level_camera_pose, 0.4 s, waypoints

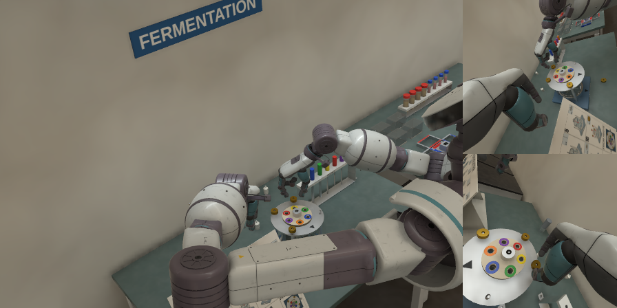R 96 1143 1416, -1 100 0, -99 -1 11, 20, tips 22 30 153, 23 86 155, 9 54 92. L -57 1050 1183, 0 100 -1, -18 -1 -98, 18, tips 21 -31 153, 23 -85 155, 9 -54 93. Base. Camera 1378, -7 55 83, 99 12 0
R524786604499600500401499511020t500500500i500500500m500500500 L486762546500600499482499402018t500500500i500500500m500500500 B500500500

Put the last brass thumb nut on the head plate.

R543776587500600496400500491023t500497500i500503500 L486762545500600499482499402018
